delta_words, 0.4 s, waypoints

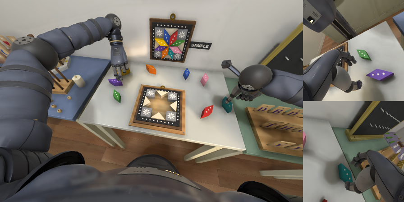R 392 418 300, -1 100 0, 89 0 46, 52, tips 15 13 124, 24 80 125, 7 81 125, -10 40 66, -21 39 59. L -170 393 446, 1 100 0, -14 0 99, 52, tips 15 -13 124, 24 -80 125, 6 -81 125, -10 -40 66, -22 -39 59. Base. Camera 489, 0 83 56, 100 0 0

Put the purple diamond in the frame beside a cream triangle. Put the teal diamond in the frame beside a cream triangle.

R right 2 down 16 away 4 cw 9 open 1t500500500i500500500m500500500r500500500l500500500 L left 45 down 34 away 15 ccw 1 close 1t500500500i500499500m500500500r500500500l500500500 B500500500
